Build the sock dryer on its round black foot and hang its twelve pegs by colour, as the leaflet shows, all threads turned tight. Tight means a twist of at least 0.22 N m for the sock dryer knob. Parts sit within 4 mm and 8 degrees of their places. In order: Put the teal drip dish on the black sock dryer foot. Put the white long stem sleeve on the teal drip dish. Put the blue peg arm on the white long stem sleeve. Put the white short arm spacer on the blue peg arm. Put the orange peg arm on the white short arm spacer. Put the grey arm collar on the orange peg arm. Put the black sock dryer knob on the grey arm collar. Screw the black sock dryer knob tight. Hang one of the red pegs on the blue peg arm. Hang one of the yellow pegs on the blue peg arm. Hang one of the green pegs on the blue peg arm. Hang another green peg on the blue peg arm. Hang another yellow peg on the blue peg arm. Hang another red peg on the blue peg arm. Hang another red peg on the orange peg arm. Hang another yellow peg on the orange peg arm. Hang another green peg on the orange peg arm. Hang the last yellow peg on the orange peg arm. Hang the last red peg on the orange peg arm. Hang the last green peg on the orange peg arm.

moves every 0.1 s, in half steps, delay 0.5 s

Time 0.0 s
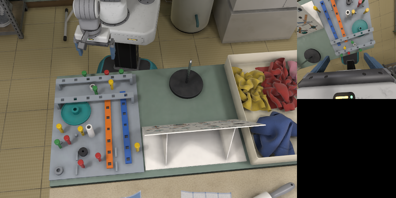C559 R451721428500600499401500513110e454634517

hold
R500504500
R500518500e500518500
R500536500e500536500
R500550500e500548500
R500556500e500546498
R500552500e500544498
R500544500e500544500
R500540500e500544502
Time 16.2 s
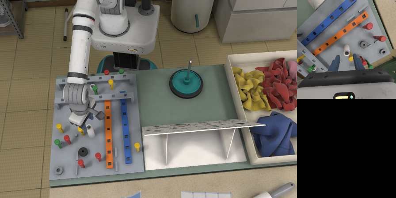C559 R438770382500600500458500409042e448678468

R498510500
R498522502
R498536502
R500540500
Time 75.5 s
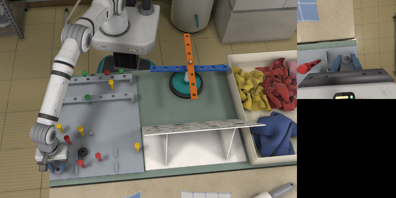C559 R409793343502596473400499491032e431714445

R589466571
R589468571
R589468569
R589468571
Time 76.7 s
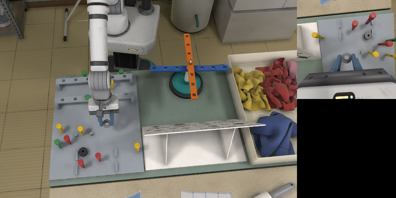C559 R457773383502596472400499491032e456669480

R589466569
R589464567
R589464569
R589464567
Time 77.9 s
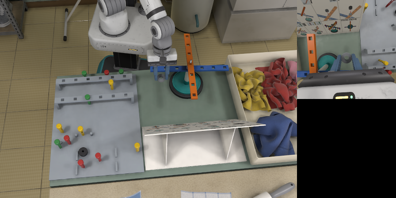C559 R512753424502596473400499491032e469656513

R550500533
R526512518500498500500
R510512506
hold
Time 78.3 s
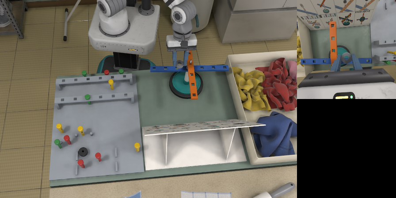C559 R533747439502596473400500491032e472655517

hold
hold
hold
hold
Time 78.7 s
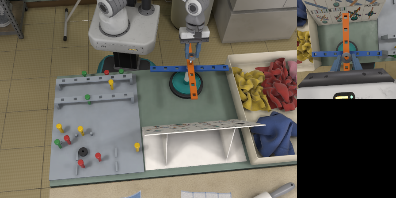C559 R544747447503596472400500491032e476656518

hold
R498510498
R498518498
R498524498
R498522500
R498520500
R500520500
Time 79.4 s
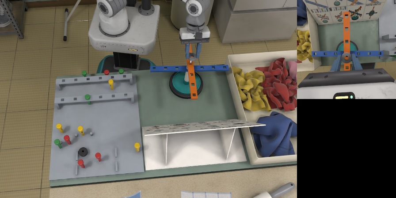C559 R544747447503596472400500490032e476656518

R500520500
R500520500
R500518500
R500514500
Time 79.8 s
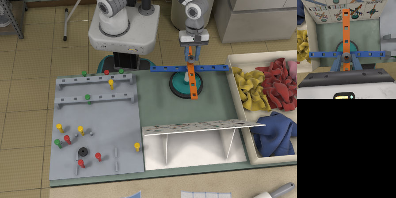C559 R544751447503596472400500490032e477656517

R500508500
hold
hold
R500502500500500500512
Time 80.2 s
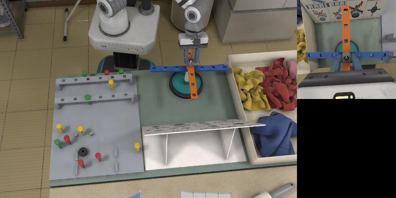C559 R544755447503596472400500490032e479657516

hold
hold
hold
hold
hold
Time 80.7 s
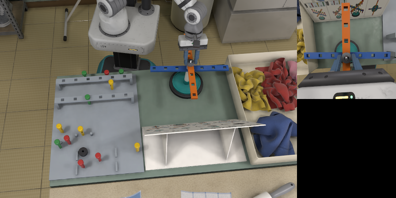C559 R544757447503596472400500490032e479657515

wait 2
R500484504
R496466504500502500500
R480446492500506500500
R460440473502512500507
R437462449504520500500
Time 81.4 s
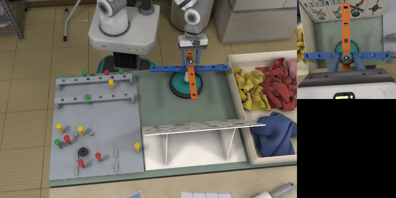C559 R544758447503596472400500490044e479657515

R421490435506526500500
R413516429508528500500
R413524431506528500500
R413528431506528500500
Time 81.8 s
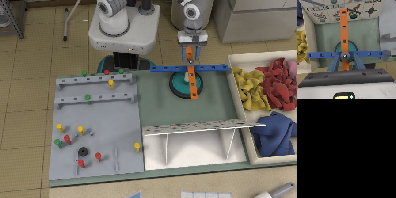C559 R541750446502596472400500493044e476656517

R415526431504528500500
R415526431506528500500
R413526431506528500500
R413526431506528498500
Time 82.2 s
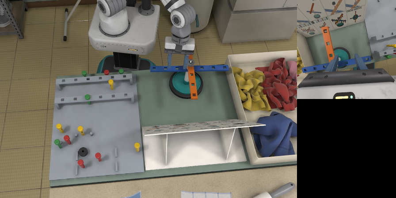C559 R528748435499597476400501508051e473656515

R413524431504528498500
R413520433504526498500
R413520433504526498500
R413520433504528498500
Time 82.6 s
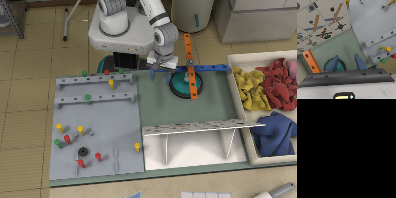C559 R510753421495598481404501527051e471658506

R411520431504528498500
R411518431504528498500
R411516433504528496500
R413516433504528496500
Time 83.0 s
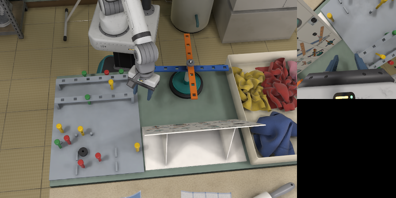C559 R490759406494599487412501547051e469662495

R411514433504526496500
R411514433504526496500
R411514433504528496500
R411514433502528496500
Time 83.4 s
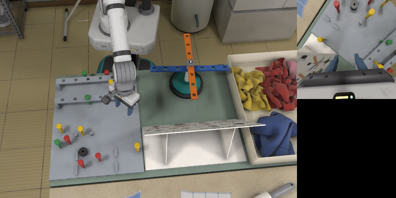C559 R472763392494599492423501564051e464667483

R413514433502528496500
R421512441502524496500
R431512449502520498500
R451508463500514498500
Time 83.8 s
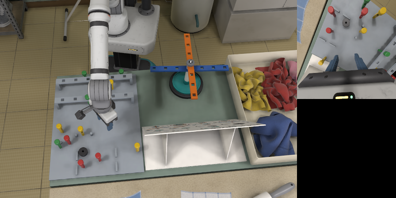C559 R454766378496600496437501577051e457676470

R472506476500510498500
R488500490
R496500498
hold
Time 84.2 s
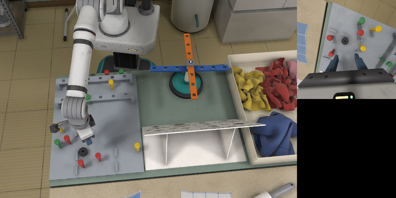C559 R439768367499600499450501587051e448689458

hold
hold
R500510500
R498524502
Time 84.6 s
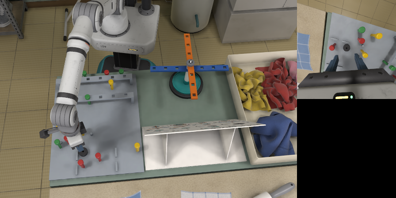C559 R431769361500600499457501590051e444697453

R496546510
R494560516
R500560506
R506550490
R508536486
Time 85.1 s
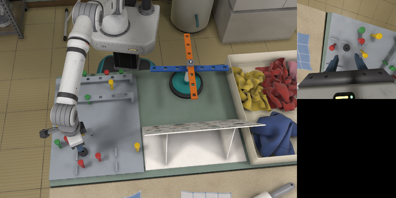C559 R431770361500600499457501590051e444696453

R504524494
R500510500
hold
hold
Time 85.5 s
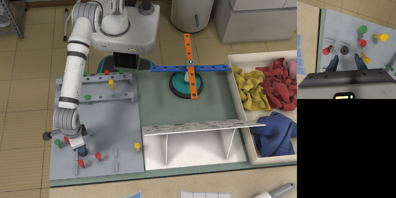C559 R431780363500600499457501590051e443697452

hold
hold
R500512500
R498526502500498502500
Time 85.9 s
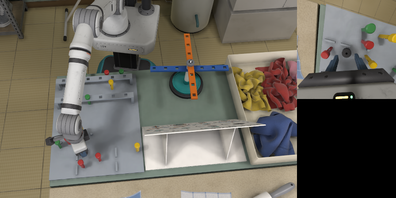C559 R432786361500600499457501590051e444701450

R498540502
R500542500
R500536500
R500526500
R500512500
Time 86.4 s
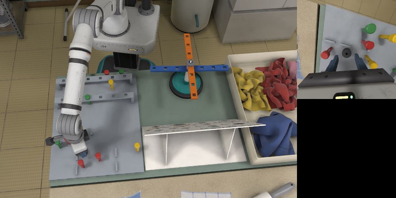C559 R431787361500600499457501590051e443701450

hold
hold
R500498502500500500460
R500498502500500500460
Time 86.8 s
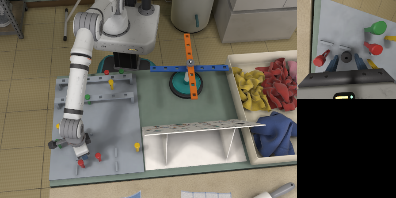C559 R431795361499600499456500590051e443704448

R500500500500500500460
R500500500500500500460
hold
hold
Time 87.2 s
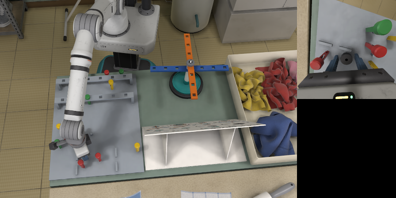C559 R431797361499600499456500590051e443705448

hold
hold
R500488500
R506474504
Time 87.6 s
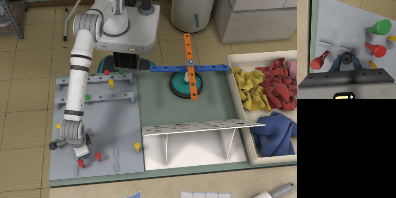C559 R431796361499600499456500590034e443705448

R530458516
R558452533500498500500
R579454551500496500500
R585458563500496500500
R585462569500496500500
R585464571502496500500
R585464573502496500500
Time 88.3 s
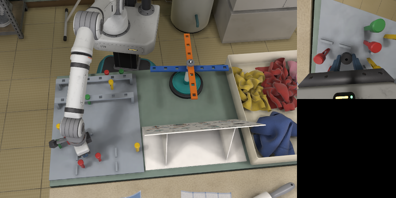C559 R433792362499600499456500590034e445701450

R585464571502496500500
R585462571500496498500
R585464571500496498500
R585462571500496500500
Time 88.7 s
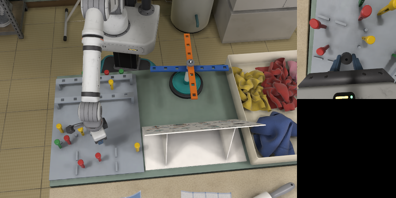C559 R450784374499600498454501589034e453687459

R585460569502496500500
R585460569502496500500
R585460567502496500500
R585460567500496500500
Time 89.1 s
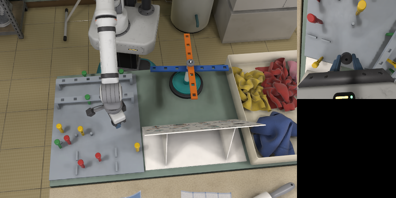C559 R467777388499600499452501587034e461675471

R585458567
R585458569502496498500
R585456567502496498500
R585458565502496500500
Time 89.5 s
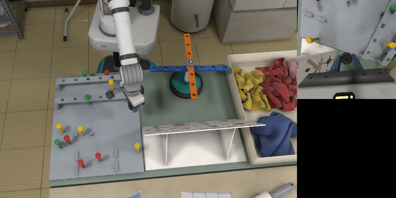C559 R485769403499600499449500586034e467667483

R585458565500496500500
R587460567500496500500
R587462567500496500500
R589468567
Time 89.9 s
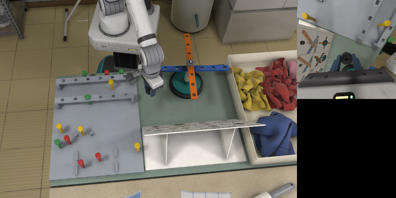C559 R500762415499600498448501585034e471662495

R589472565502496498500
R583478559502496498500
R571486551
R546502533500498500500
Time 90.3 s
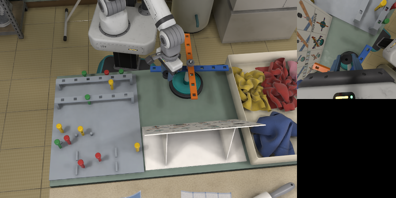C559 R520752430499600498445501583034e475659504

R524514516
R508512504
hold
hold
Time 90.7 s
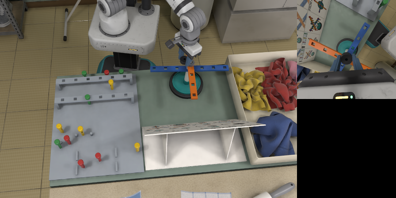C559 R537746443499600499442500582034e479659509

R498500500
hold
hold
hold
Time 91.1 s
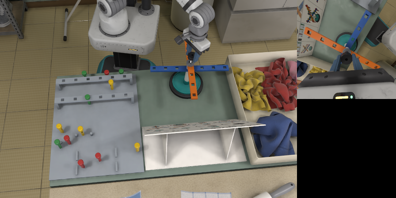C559 R544748447499600499442500581034e482659509

R500508500500500498500
R500518500502500496500
R500522502
R498522502
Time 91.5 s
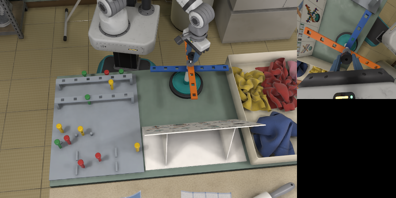C559 R544748447499600499442500581034e482659509

R500518500
R500516500
R500510500
hold
hold
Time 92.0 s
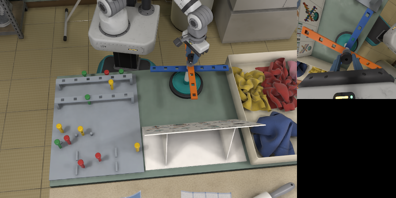C559 R544750447501600499442501581034e482660509

R500502498500544500500
R500502498500588500500
R500502498500612500500
R500502498500614500500
